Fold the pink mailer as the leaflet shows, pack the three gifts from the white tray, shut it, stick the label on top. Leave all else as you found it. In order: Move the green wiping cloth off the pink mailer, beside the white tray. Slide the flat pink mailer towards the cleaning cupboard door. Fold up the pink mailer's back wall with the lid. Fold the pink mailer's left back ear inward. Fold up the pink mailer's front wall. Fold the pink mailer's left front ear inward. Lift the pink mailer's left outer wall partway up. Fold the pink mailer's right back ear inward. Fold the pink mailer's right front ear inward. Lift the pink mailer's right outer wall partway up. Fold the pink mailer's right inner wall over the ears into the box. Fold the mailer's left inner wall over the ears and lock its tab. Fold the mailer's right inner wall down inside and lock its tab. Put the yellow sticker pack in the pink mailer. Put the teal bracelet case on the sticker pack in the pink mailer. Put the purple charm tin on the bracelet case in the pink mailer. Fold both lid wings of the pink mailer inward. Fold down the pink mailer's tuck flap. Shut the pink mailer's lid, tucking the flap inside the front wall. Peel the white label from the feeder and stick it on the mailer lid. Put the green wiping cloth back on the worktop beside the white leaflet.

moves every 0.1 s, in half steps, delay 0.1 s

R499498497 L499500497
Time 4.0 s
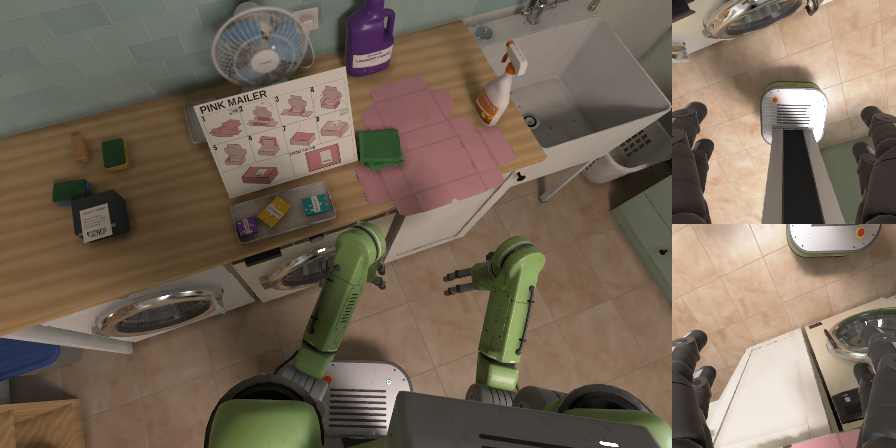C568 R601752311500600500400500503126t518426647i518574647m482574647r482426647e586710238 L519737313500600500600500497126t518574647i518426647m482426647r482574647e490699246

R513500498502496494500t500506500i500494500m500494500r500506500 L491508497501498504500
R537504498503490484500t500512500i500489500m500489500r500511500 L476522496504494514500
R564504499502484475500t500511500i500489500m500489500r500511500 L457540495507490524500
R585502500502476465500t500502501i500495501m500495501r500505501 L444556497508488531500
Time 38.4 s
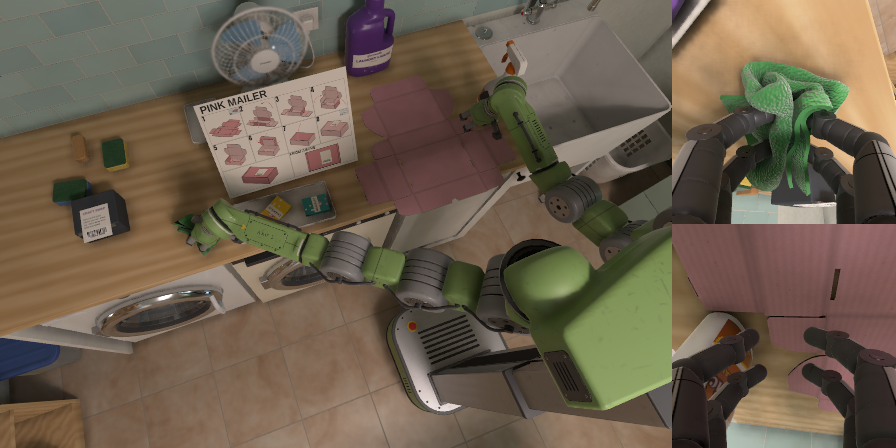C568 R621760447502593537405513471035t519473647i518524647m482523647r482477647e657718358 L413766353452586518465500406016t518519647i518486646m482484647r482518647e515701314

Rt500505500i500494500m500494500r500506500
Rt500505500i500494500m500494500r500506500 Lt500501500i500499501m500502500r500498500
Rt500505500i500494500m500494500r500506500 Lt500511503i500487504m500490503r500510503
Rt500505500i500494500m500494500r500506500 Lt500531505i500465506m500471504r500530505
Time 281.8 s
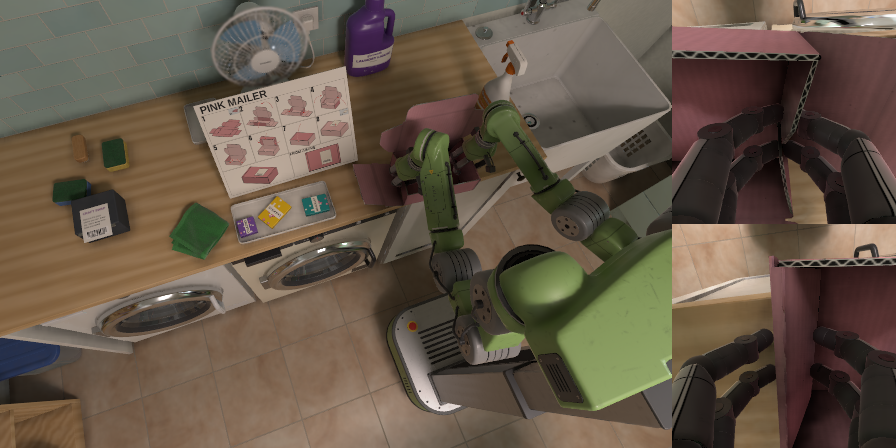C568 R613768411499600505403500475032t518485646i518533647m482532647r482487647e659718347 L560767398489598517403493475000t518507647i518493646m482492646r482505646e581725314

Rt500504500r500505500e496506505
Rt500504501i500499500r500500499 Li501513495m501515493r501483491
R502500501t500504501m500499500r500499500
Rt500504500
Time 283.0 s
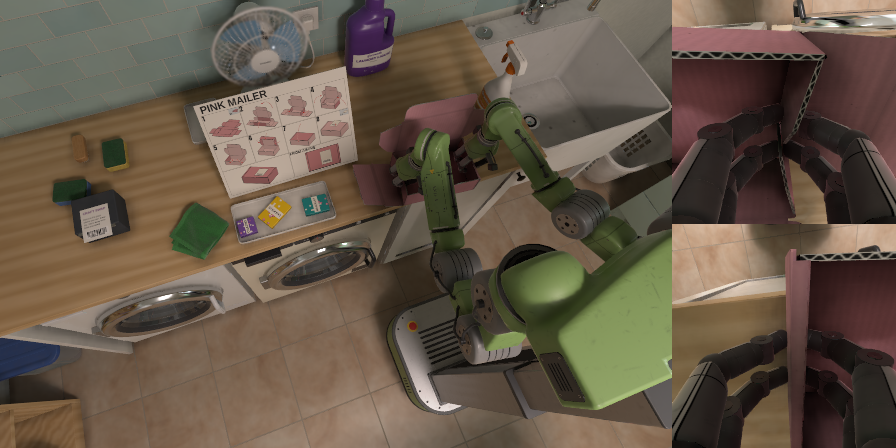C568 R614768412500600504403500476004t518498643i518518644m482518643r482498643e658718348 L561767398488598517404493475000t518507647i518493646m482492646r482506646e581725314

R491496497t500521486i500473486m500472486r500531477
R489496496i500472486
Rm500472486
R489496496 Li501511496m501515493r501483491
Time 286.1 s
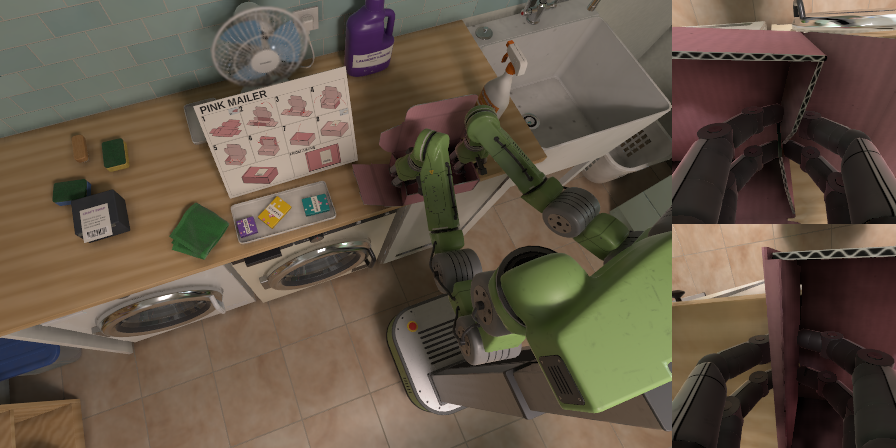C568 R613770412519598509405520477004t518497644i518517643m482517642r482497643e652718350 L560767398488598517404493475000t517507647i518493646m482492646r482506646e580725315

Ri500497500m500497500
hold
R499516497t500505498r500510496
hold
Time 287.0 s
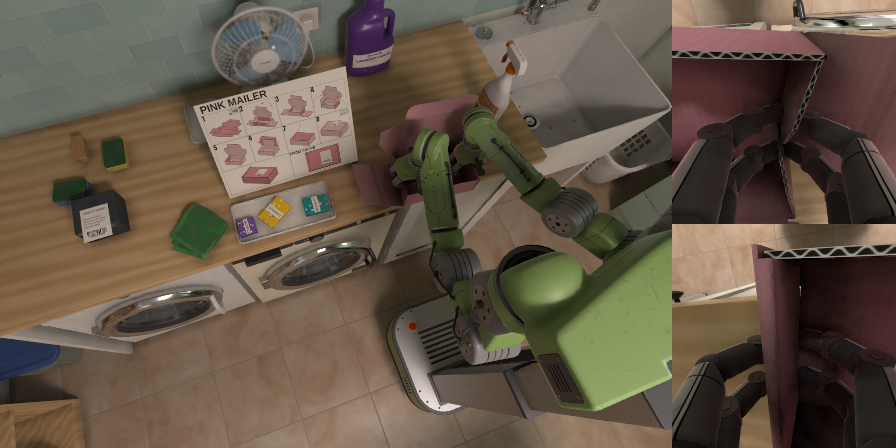C568 R613772412519598509405521476007t518495644i518519643m482519643r482495644e652718349 L560767398488598517404493475000t517507647i518493646m482492645r482506646e580725315

hold
Rt500499499i500504501m500502500r500499499
R501502498t500498499i500505501m500503500r500498499
R499500497m500502500
R499496497t500490501i500511503m500506501r500490501
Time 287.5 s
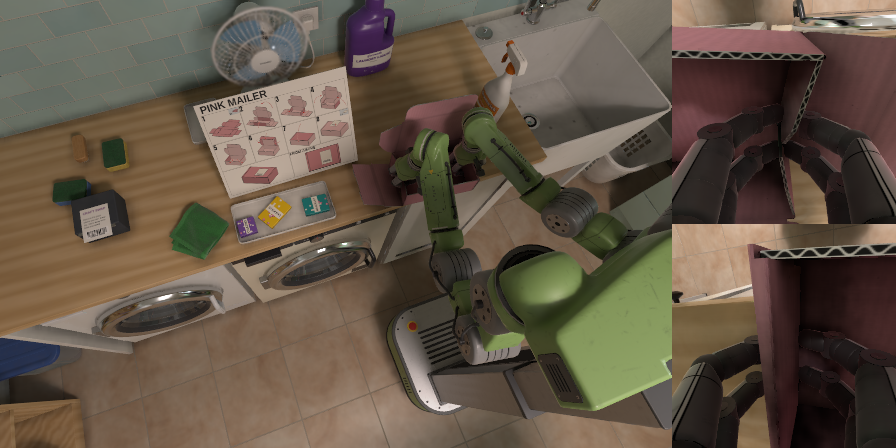C568 R613772412519598509405521476010t518493643i518520642m482521643r482493644e652718349 L560767398489598517404493475000t517507647i518493646m482492645r482506646e581725314

R497494497t500489502i500513504m500506502r500489502
R496494499t500488503i500515504m500507503r500488503
R496496499i500514503m500505502r500492502
R496498499t500496501i500513502m500505501r500495501
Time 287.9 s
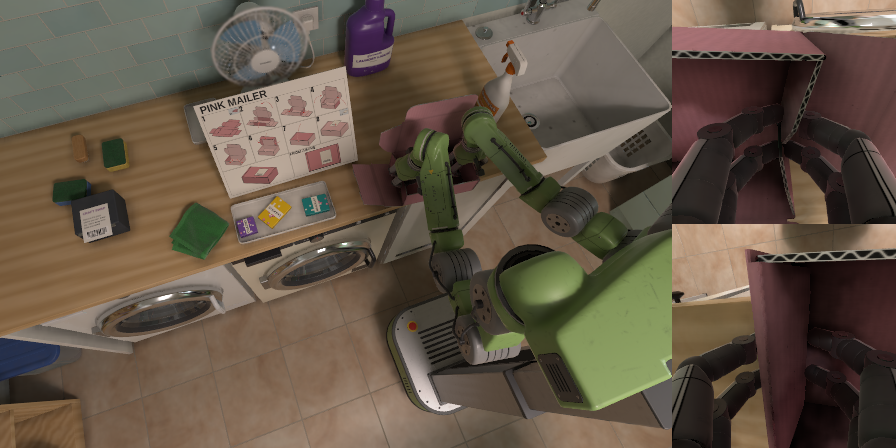C568 R613771412519598509405521476031t518482645i518529645m482528645r482483645e652717350 L560767398489598517404493475000t517507647i518493646m482492645r482506646e581725314

R496500499t500498500i500511502m500504501
Ri500510501r500498500
Ri500508501
Ri500507501
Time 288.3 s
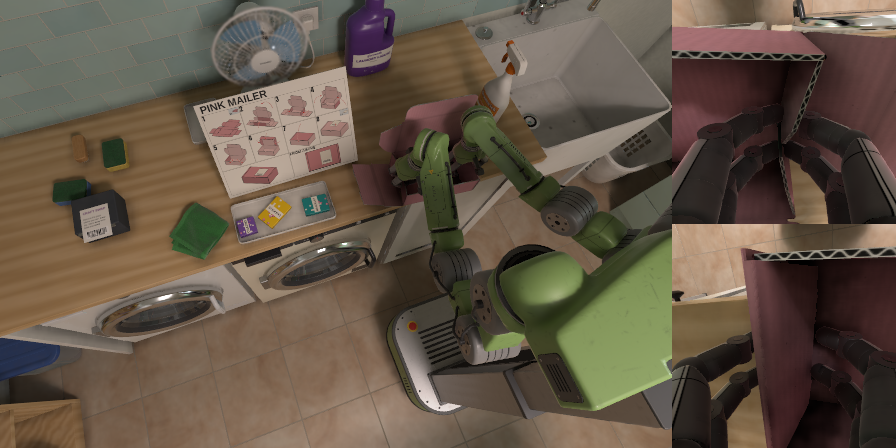C568 R612770412519598509405521476042t518478646i518535647m482533647r482478646e651717350 L560767398489598517404493475000t517507647i518493646m482492645r482506646e581725314

hold
Ri500506501
Ri500505501m500499500
hold
Ri500504501
Rm500499500
R501504498i500504501
Ri500503501m500498500
hold
hold
Ri500503500
Ri500502500
hold
hold
hold
Ri500501501
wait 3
Ri500501500
hold
Ri500500501
Ri500500501
hold
Rm500499499
Ri500499500
hold
hold
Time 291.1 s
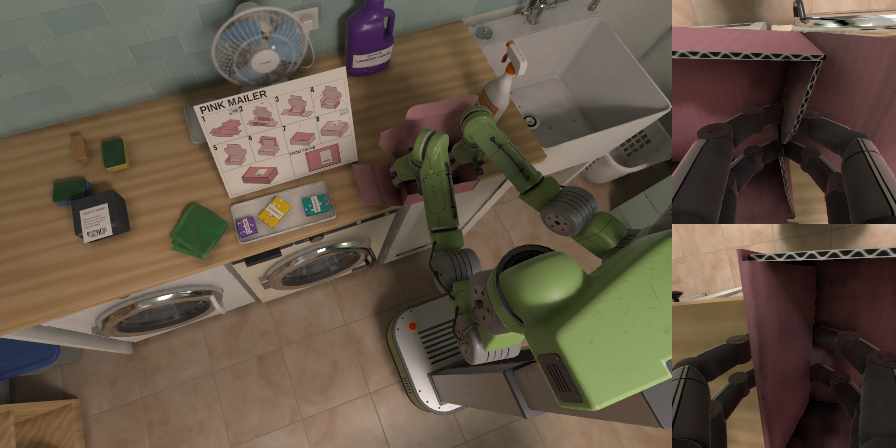C568 R611770411519598508405520476040t518478646i518534647m482532646r482477646e651717350 L560767398489598517404493475000t517507647i518493646m482492645r482506646e581725314

hold
hold
Rm500499500
Ri500499499
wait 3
Ri500500501m500499501
hold
hold
Lm501516492r501481490
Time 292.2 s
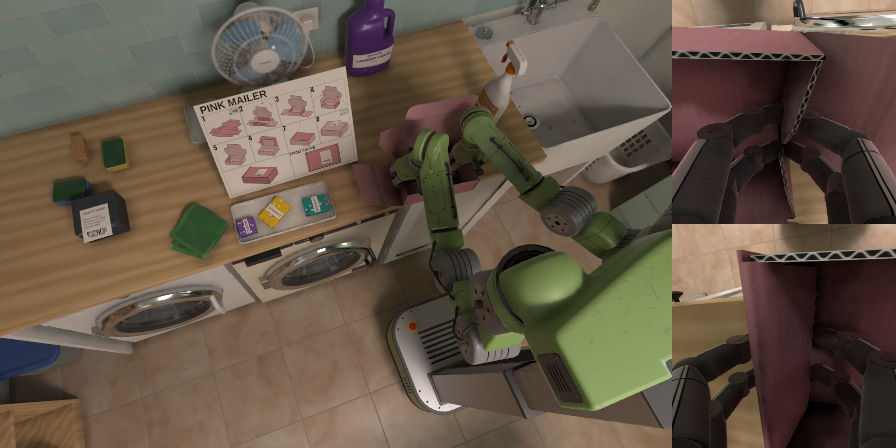C568 R612770411519598509405521476039t518478646i518533647m482532646r482477646e651717350 L560767398489598517404493475000t517507647i518493646m482492645r482506646e581725314

hold
hold
hold
hold
hold
hold
Rm500499499
hold
Ri500501500
Ri500501501
hold
Rm500499500
hold
hold
Ri500502500
hold
hold
hold
hold
hold
Ri500502501
hold
hold
Rm500499501
hold
hold
Rm500499500
hold
hold
hold
Rm500499499
hold
hold
hold
hold
hold
Ri500503500
hold
hold
Ri500503501
hold
hold
hold
hold
hold
Rm500499500
hold
hold
hold
hold
hold
hold
hold
hold
hold
hold
hold
hold
Ri500503501
Rm500498500
hold
hold
hold
hold
hold
hold
hold
hold
hold
hold
hold
Rm500499500
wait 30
Ri500504501
hold
hold
hold
Rm500498499
hold
hold
hold
hold
Rm500499500
hold
Rt500496500i500507500m500502500r500497500
R498500499502498505500i500508500m500503500
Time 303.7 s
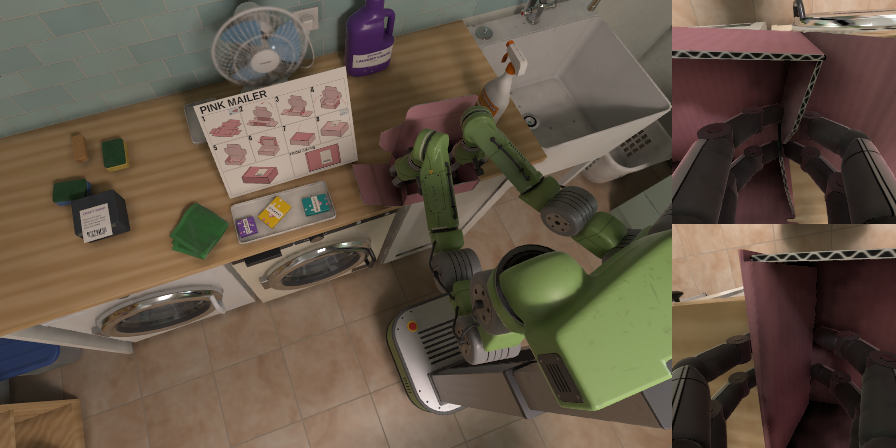C568 R612770411519598508405521476040t518477646i518533647m482532646r482477646e651717350 L560767398489598517404493475000t517507647i518493646m482492645r482506646e581725314

R494496500505496510500t500500501i500503500m500500501r500500501
R494492500502498513500t500502500i500492500m500500501r500501500
R497490501498500516500t500503500i500488500r500503500
R501492503496500518500t500503500i500488500r500504500
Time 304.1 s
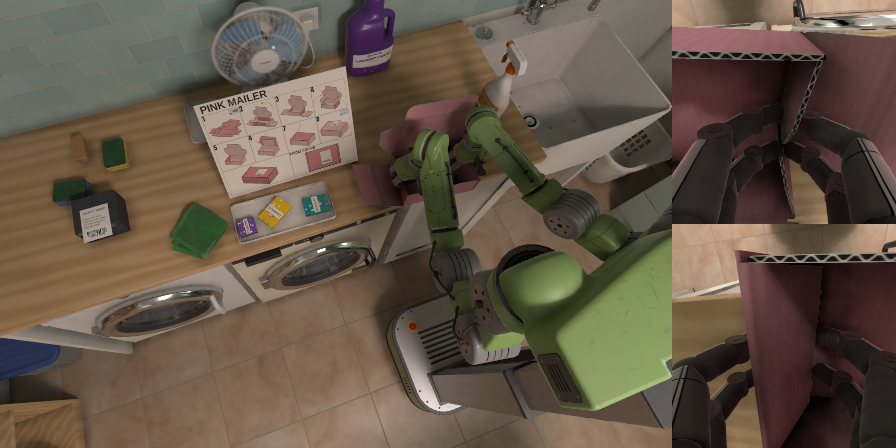C568 R610769411511599510404513475041t518476647i518534647m482534647r482476647e653718348 L560768398489598517404493475000t517507647i518493646m482492645r482506646e581725314

R506494502497500516500t500505499i500495499m500492498r500507498
R506494502497500514500t500505498i500496498m500490498r500508497
R506498500497500509500t500507498i500495498m500489498r500509497
R506498500498500506500i500494499m500493499r500507499
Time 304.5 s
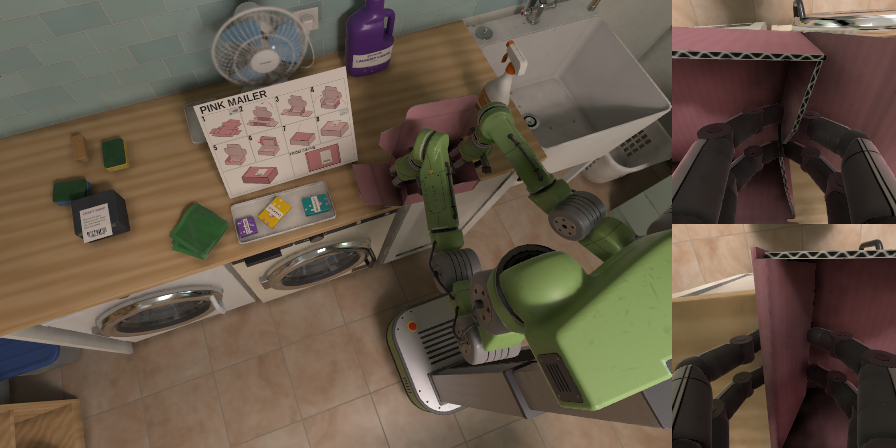C568 R611768412500600507403502475029t518482645i518527646m482526645r482482645e657719347 L560767398489598517404493475000t517507647i518493646m482492645r482506646e581725314

R504498499t500505500i500493499m500493499r500507499
R504498499t500505499i500492498m500492498r500509498
R506498500t500506499i500491498m500491498r500510497
Rt500507498i500490497m500490497r500512496
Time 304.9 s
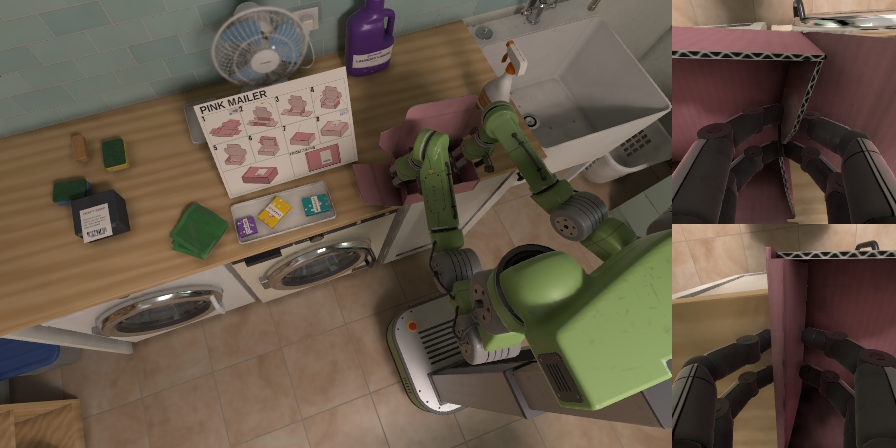C568 R612768412498600507403500475018t518487645i518521645m482520645r482488645e658719347 L560767398489598517404493475000t517507647i518493646m482492645r482506646e581725314

R502498501t500507498i500490498m500490498r500512496
Rt500508497i500490497m500490497r500513495
Rt500508497i500491497m500490497r500513495
Rt500508497i500490497m500489496r500514494
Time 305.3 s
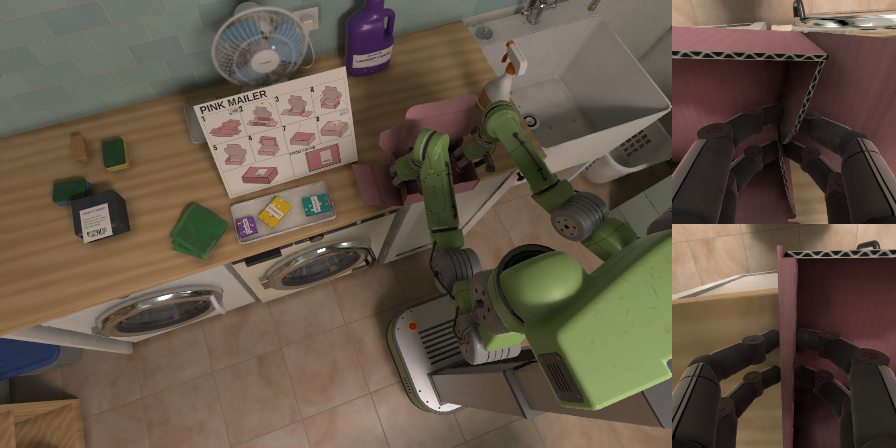C568 R612768412499600507403500475008t518492644i518516644m482515644r482492644e658719347 L560767398488598517404493475000t517507647i518493646m482492645r482506646e581725314

R498496499t500508497i500489496m500488495r500515493
Rt500508496i500488495m500487494
Rt500509496i500487495m500486494r500516492
Rt500510495i500486494m500485493r500517491
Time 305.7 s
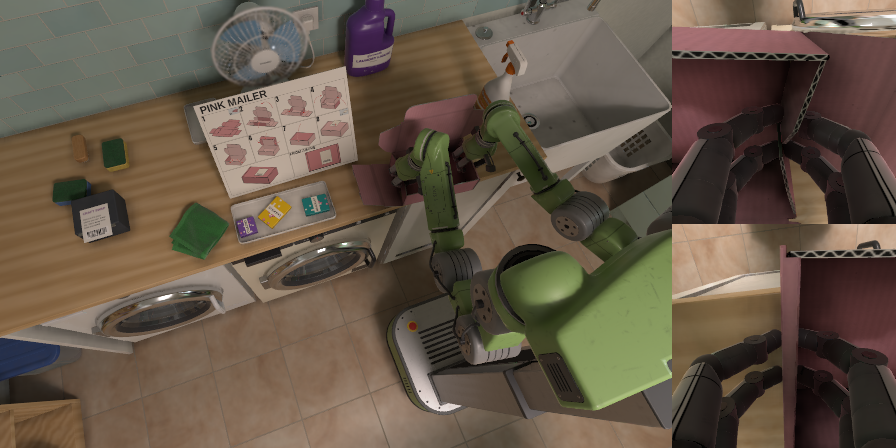C568 R613767412499600507403500475006t518493644i518515644m482515644r482493644e658719347 L560767398488598517404493475000t517507647i518493646m482492645r482506646e581725314

Ri500485494m500484493r500518491
Rt500511494i500484493m500483492r500519490
Rt500512494i500483492m500482492r500520489
Ri500482492m500481491r500521488
